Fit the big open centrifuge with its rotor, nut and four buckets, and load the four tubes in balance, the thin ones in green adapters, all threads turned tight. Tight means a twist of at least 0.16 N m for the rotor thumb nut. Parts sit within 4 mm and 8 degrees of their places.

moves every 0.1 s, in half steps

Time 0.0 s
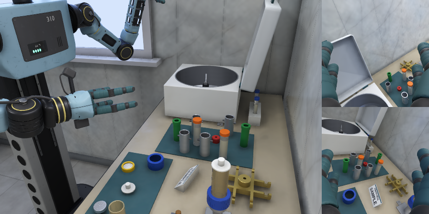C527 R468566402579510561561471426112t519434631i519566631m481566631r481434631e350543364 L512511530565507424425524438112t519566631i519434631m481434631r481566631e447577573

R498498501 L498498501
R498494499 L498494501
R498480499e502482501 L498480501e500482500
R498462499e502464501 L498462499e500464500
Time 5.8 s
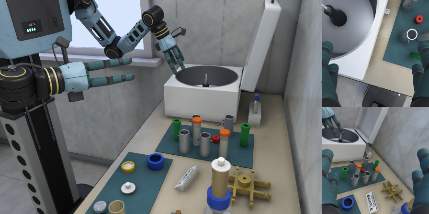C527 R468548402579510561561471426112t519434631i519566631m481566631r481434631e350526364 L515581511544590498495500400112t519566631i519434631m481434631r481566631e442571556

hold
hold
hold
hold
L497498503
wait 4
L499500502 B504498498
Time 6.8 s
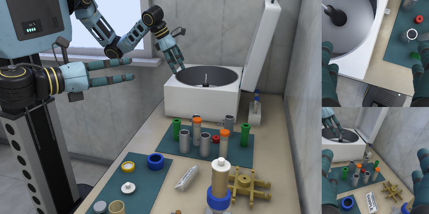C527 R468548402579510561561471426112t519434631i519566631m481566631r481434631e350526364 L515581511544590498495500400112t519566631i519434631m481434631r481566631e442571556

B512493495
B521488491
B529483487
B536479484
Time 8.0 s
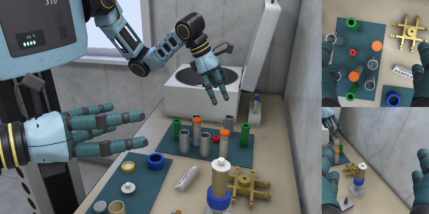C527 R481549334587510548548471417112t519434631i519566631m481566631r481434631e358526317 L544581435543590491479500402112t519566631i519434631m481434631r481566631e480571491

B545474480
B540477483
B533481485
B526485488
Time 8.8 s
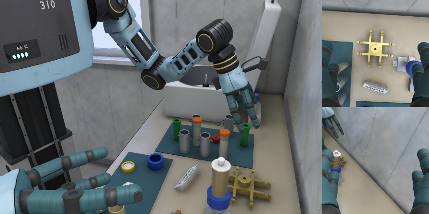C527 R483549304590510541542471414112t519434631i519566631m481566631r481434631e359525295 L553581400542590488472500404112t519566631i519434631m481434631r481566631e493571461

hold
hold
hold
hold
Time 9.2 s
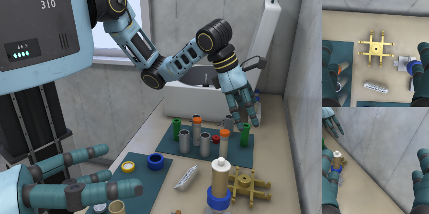C527 R483548305590510541543471414112t519434631i519566631m481566631r481434631e360526295 L553581400542590488472500404112t519566631i519434631m481434631r481566631e493571461

hold
hold
hold
hold
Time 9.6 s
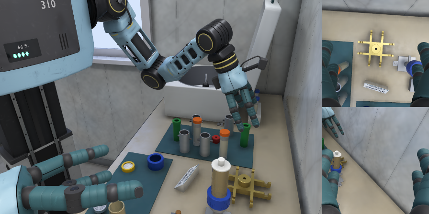C527 R483548304590510541542471414112t519434631i519566631m481566631r481434631e359526295 L553581400542590488472500404112t519566631i519434631m481434631r481566631e493571461

hold
L498522499t500494500i500506500m500506500r500494500
L498548499t500488500i500512500m500512500r500488500
L498580499t500488500i500512500m500512500r500488500
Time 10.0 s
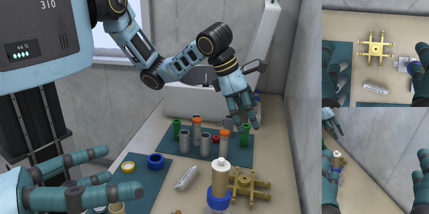C527 R483548304590510541542471414112t519434631i519566631m481566631r481434631e360526295 L553584400542590488472500404105t519560631i519439631m481439631r481561631e492572462

L498602499t500489500i500511500m500511500r500489500
L498616499t500489500i500511500m500511500r500489500e462512519
L498622499t500489500i500511500m500511500r500489500
L496622499t500489500i500511500m500511500r500489500
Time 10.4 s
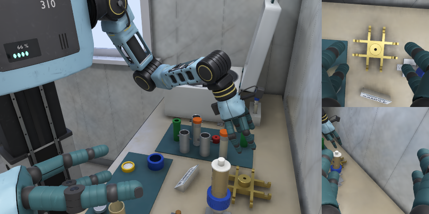C527 R483548304590510541542471414112t519434631i519566631m481566631r481434631e359526295 L553602400542590488472500404078t519546631i519452631m481452631r481548631e485574464

L497616497t500489500i500511500m500511500r500489500
L497598497498502499500t500490500i500511500m500511500r500489500
L498576499t500496500i500504500m500504500r500496500
L498546501t500497500i500505500m500505500r500495500
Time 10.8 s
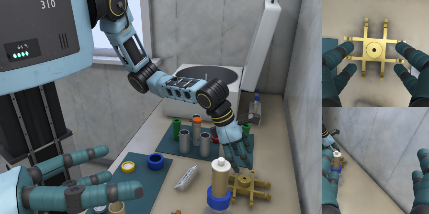C527 R483548304590510541542471414112t519434631i519566631m481566631r481434631e360526295 L553620399542590487471500404055t519535631i519463632m481463632r481537632e481576464

L498522501t500497499i500504499m500504499r500496499
Lt500490499i500514498m500514498r500486498
Lt500496499i500506499m500506499r500494499
Lt500502500i500499500m500499500r500501500
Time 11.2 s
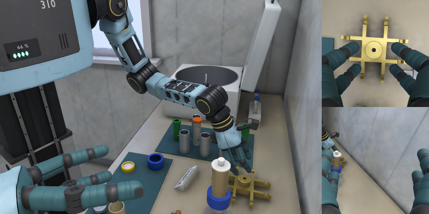C527 R483548304590510541542471414112t519434631i519566631m481566631r481434631e360526295 L553623399542590487471500404040t519528631i519472630m481472630r481528630e480576464

hold
hold
L504504501504500509500t500497500i500505500m500505500r500495500
L506508502506500518500t500485497i500522495m500522495r500478495
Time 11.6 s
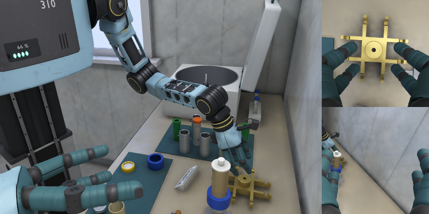C527 R483548304590510541542471414112t519434631i519566631m481566631r481434631e360526295 L553623399542590487471500404049t519533631i519468631m481468631r481532631e480576464

L510514501509500527500t500495500i500505500m500505500r500495500e544492468
L513518499510500532500t500497500i500504500m500504500r500496500
L513520499511500536500t500503502i500494502m500494502r500506502
L513520499511500536500
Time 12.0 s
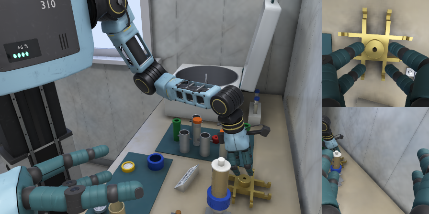C527 R483548304590510541542471414112t519434631i519566631m481566631r481434631e360526295 L555627399525597493471500404032t519525630i519477630m481477630r481523630e488575457

L510520501510500534500
L510522501508500531500
L508530500507498527500
L506538500505498520500
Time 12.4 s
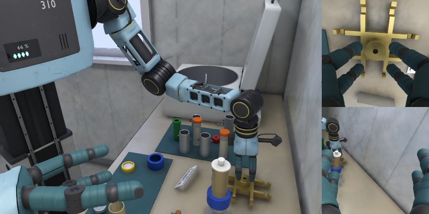C527 R483548304591510541542471414112t519434631i519566631m481566631r481434631e359526295 L557631399506600498471500404035t519526631i519475631m481475631r481525631e495572449

L502542501503500511500
L499540502
L499526502
L499512502500500500500
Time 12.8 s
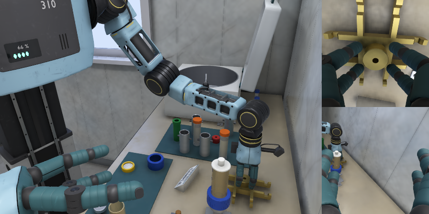C527 R483548304590510541542471414112t519434631i519566631m481566631r481434631e359526295 L557638399500600500471500404035t519526631i519475631m481475631r481525631e497571445

hold
hold
hold
Lt500493500i500506500m500506500r500494500
Lt500487500i500512500m500512500r500488500
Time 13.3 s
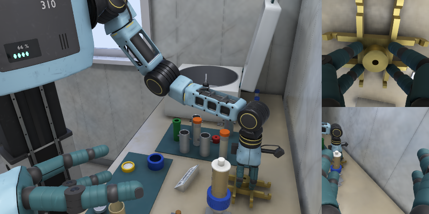C527 R483548304590510541542471414112t519434631i519566631m481566631r481434631e359526295 L557638398500600500471500404034t519525631i519475631m481475631r481525631e497570445

Lt500487500i500512500m500512500r500488500
Lt500496499i500505499m500505499r500495499
Lt500489495i500517493m500518492r500482492
Lt500481489i500529483m500531482r500470482
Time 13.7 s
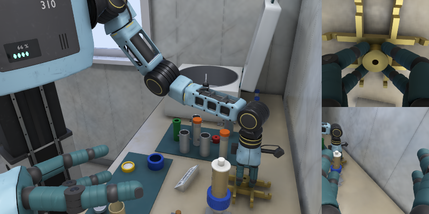C527 R483548304590510541542471414112t519434631i519566631m481566631r481434631e359526295 L557638398500600500471500404014t519515631i519485631m481483631r481517631e497570445

Lt500481490r500470483
L498498501
Lm500529484
Li500526485r500471484
hold
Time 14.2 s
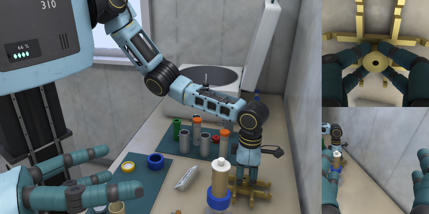C527 R483548304590510541542471414112t519434631i519566631m481566631r481434631e359526295 L557638399500600500471500404006t520510628i519487629m481485630r481515630e497571445

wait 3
L498496501
hold
hold
L498476501
L498452501
L499418504
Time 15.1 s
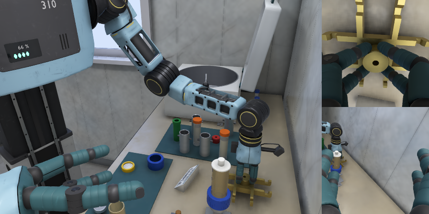C527 R483548304590510541542471414112t519434631i519566631m481566631r481434631e359526295 L557636398500600500471500404006t520510628i519487629m481485630r481515630e497571446

L498390506t498485492i500528483m500531482r500469482
L499370510t498482490i500532479m500534478r500465478e518486519
L498362516500502500500t498480488i500535476m500538474r500462474e524484519
L498370537499504502500t498479487i500536474m500539472r500461472e523482529
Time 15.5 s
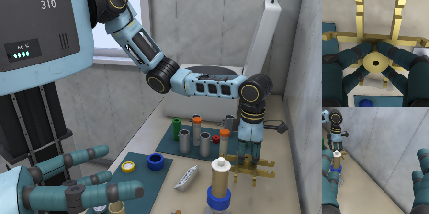C527 R483548304590510541542471414112t519434631i519566631m481566631r481434631e359525295 L557616400501600500471500404004t520509627i519488629m481485630r481515630e498569450

L497382559499508502500
L497400588499512502500e517478569
L495414611502514501500e519464600
L496422623502516501500e518446625
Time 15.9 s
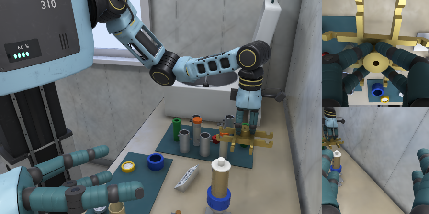C527 R483548304590510541543471414112t519434631i519566631m481566631r481434631e359526295 L557600409500600499467499406003t521507627i519489629m481486630r481515630e501566461

L496428625502516501500e516428635
L495434612501516502500e511420623
L496444592499514502500e506422603
L495460559e503444565
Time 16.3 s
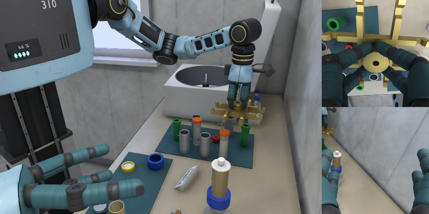C527 R483548305590510541543471414112t519434631i519566631m481566631r481434631e359526295 L556588431500600500458500409002t521507626i519489629m481486630r481515630e502555482

L497478528e502468532
L497490510502502501500
hold
hold
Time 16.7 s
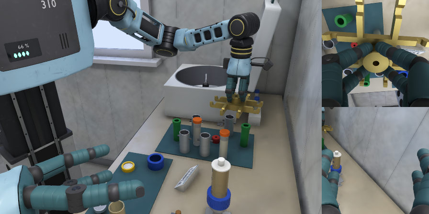C527 R483548304590510541542471414112t519434631i519566631m481566631r481434631e360526295 L556586435500600500456500410002t521507626i519489629m481486630r481515630e502551486

hold
B497502500
B489507500
B478513499
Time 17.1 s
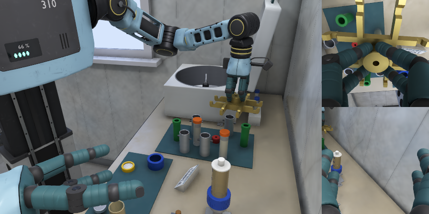C527 R483549305590510541543471414112t519434631i519566631m481566631r481434631e359525297 L556586436500600501456500410002t521507626i519489629m481486630r481515630e502550488

B466520499
B457525499
B451529499
B448531499
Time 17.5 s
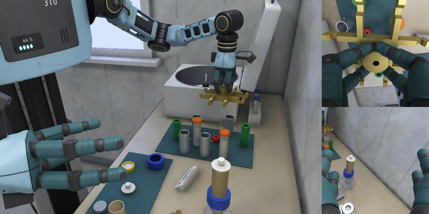C527 R475548326591510541542471414112t519434631i519566631m481566631r481434631e351525317 L549586456500600500455500410002t521507626i519489629m481486630r481515630e495550507

L501498498 B448532499
B451530499
B456526499
B464521499
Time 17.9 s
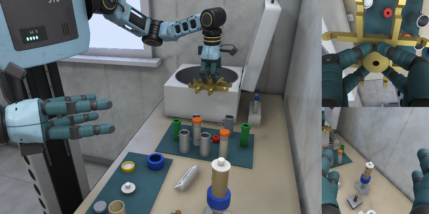C527 R468548350591510541542471414112t519434631i519566631m481566631r481434631e345526341 L542586480500600500455500411002t521507626i519489629m481486630r481515630e488550531

B474515499
B485509500
hold
hold
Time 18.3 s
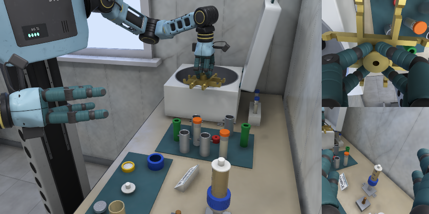C527 R465548359591510541542470414112t519434631i519566631m481566631r481434631e342526350 L538586489500600500455500411002t521507626i519489629m481486630r481515630e486550539

hold
hold
hold
hold
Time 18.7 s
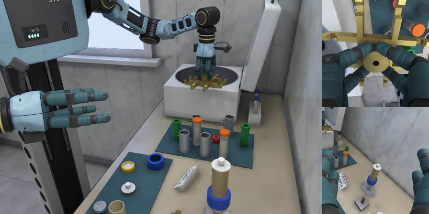C527 R465549357591510541542471414112t519434631i519566631m481566631r481434631e342525349 L539586487500600500455500411002t521507626i519489629m481486630r481515630e486550539

hold
hold
hold
hold
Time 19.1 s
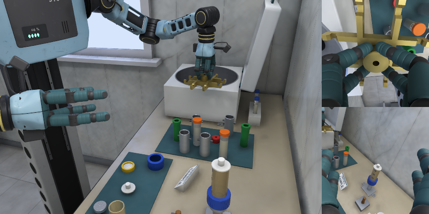C527 R465549358591510541542471414112t519434631i519566631m481566631r481434631e342526349 L539586487500600500455500411002t521507626i519489629m481486630r481515630e486550539

hold
hold
L497494528500498500500e496480524
L499494558500494500500e485462548
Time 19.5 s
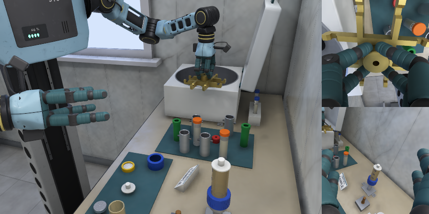C527 R465548358591510541542471414112t519434631i519566631m481566631r481434631e342525349 L539586488500600500455500411002t521507626i519489629m481486630r481515630e486550540

L500494593500492500500e469448570
L502494616500490500500e458460565
L502494633500490500500e447484552
L503494637500488500500e445504537
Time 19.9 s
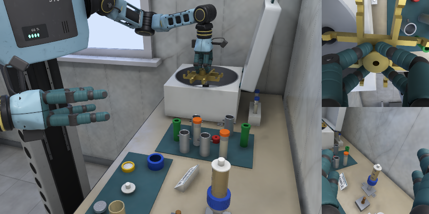C527 R465548358591510541542471414112t519434631i519566631m481566631r481434631e342525349 L540586506500600499460499408002t521507626i519489629m481486630r481515630e479544551

L502498641502488501500e446500533
L502502639502486499500e452492533
L501516635504488499500e458492526
L499532626502488501500e464500517
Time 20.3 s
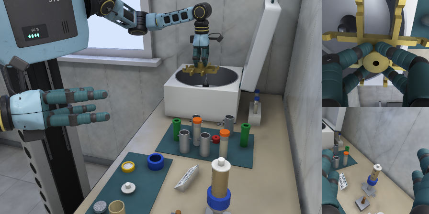C527 R465548358591510541542471414112t519434631i519566631m481566631r481434631e342526349 L541587529500600499467499406002t521507626i519489629m481486630r481515630e470544556

L499542603502490501500e475504510
L498544576
L497530543
L497514520
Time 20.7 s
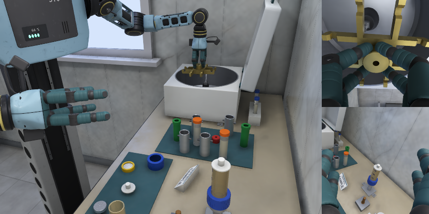C527 R465548358591510541542471414112t519434631i519566631m481566631r481434631e342526349 L541593543500600499471499404002t521507626i519489629m481486630r481515630e466545557

hold
hold
hold
hold
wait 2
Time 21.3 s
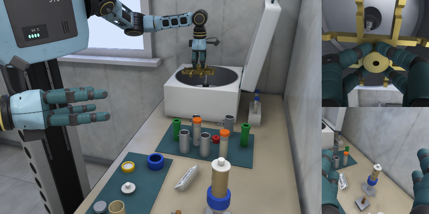C527 R465548358591510541542471414112t519434631i519566631m481566631r481434631e342526349 L541595545500600500471500404002t521507626i519489629m481486630r481515630e466545557

L495496497
hold
hold
L496494499
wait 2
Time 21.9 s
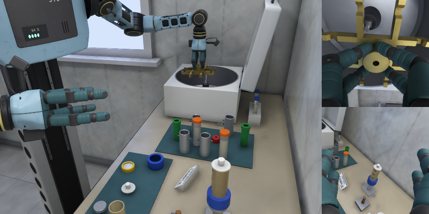C527 R465548358591510541542471414112t519434631i519566631m481566631r481434631e342526349 L541595544500600500471500404002t521507626i519489629m481486630r481515630e466545557

L508484500502500501500
L520474501501500502500
L534476503503500505500
L543486503503498505500
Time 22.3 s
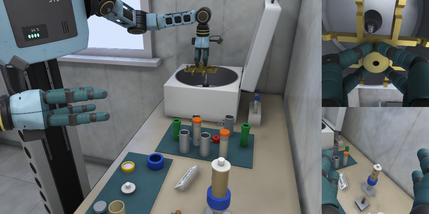C527 R465548358591510541542471414112t519434631i519566631m481566631r481434631e342526349 L545592545498600501471500404002t521507626i519489629m481486630r481515630e470543557

L540504505505498505500
L530518504
L515524504
L504524501
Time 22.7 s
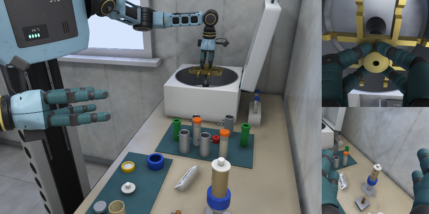C527 R466548358591510541542471414112t519434631i519566631m481566631r481434631e342526349 L550595545495600502472501404002t521507626i519489629m481486630r481515630e477540554

L498524499
L496522499
L496524499
L496524499
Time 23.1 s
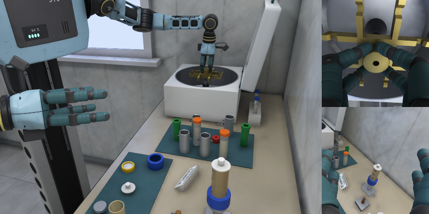C527 R465548358591510541542471414112t519434631i519566631m481566631r481434631e342526349 L551600545496600503472501404002t521507626i519489629m481486630r481515630e477541554

L496516501
hold
L496498499
hold
hold
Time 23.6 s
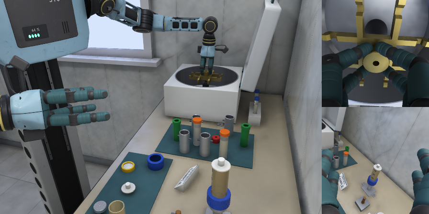C527 R465548358591510541542471414112t519434631i519566631m481566631r481434631e342526349 L550603545496600503472501404002t521507626i519489629m481486630r481515630e477541553

L496506499
L496516499
L496520499
L496520499
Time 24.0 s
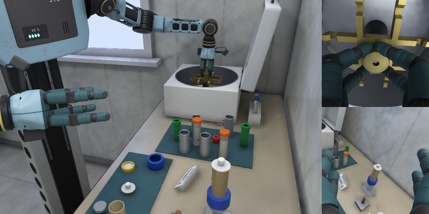C527 R465548358591510541542471414112t519434631i519566631m481566631r481434631e342526349 L551606545496600503472501404002t521507626i519489629m481486630r481515630e477542553

L496518499
L496518499
L496512499e504496499
hold
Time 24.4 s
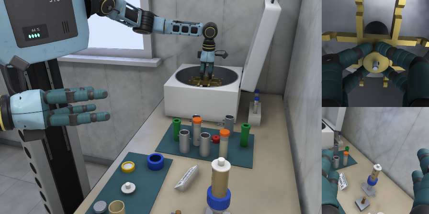C527 R465548358591510541542471414112t519434631i519566631m481566631r481434631e342526349 L551609545496600503472501404002t521507626i519489629m481486630r481515630e477543552

hold
hold
hold
L496500499t499485491i500532478m500535476r500464476
Lt499498499i500516492m500519490r500480490
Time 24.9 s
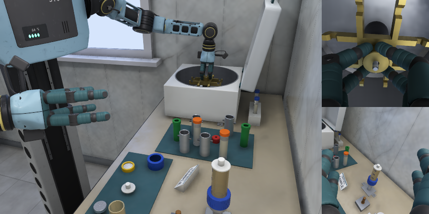C527 R465548358591510541542471414112t519434631i519566631m481566631r481434631e342526349 L551609545496600503472501404002t521507626i519489629m481486630r481515630e477542553

Lt499513504i500494501m500497500r500502500
Lt499519504i500486502m500488501r500510501
Lt498520504i500484502m500487501r500511501
Lt497515502i500485502m500488501r500511501
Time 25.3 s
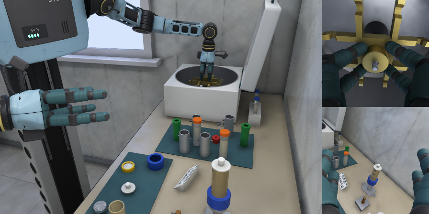C527 R465548358591510541542471414112t519434631i519566631m481566631r481434631e342526349 L550609545496600502472501404028t520523630i519479630m481478630r481522631e478542552

Lt499504501i500494501m500495501r500505501
L498498501t499501500i500499500m500499500r500501500
Lt500500501i500502500m500501500r500499500
Lt499499501
Lm500501500r500499500
hold
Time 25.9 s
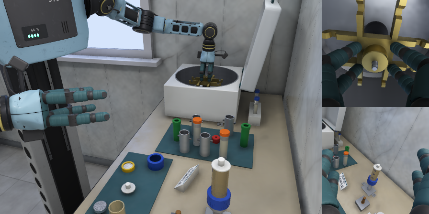C527 R465548358591510541542471414112t519434631i519566631m481566631r481434631e342526349 L550609545496600502472501404038t518528632i519473631m481473631r481527631e478542552

Lt500498500
Lt500498499
L496496501t500501499i500498500m500498500r500502500
L496474499
L498446493
L497424474499496496500
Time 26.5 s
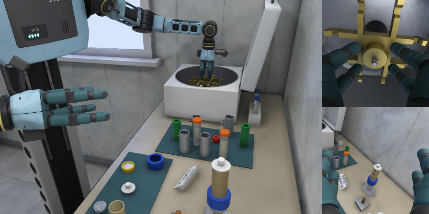C527 R465548358591510541542471414112t519434631i519566631m481566631r481434631e342526349 L550606545496600502472501404040t518528631i519472631m481472631r481528631e477541553

L495418451498492493500i500499500
L491436419495486488500
L488462391493482486500
L487484372494480484500e496518493
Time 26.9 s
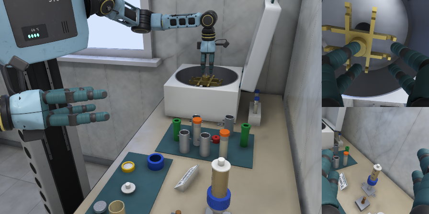C527 R465548358591510541542471414112t519434631i519566631m481566631r481434631e342526349 L550595536501600501477501403040t518528631i519472631m481472631r481528631e475542554

L487496364494478482500e503516488
L485502361495478480500e512512485
L484504359495478480500
L484510359497478481500
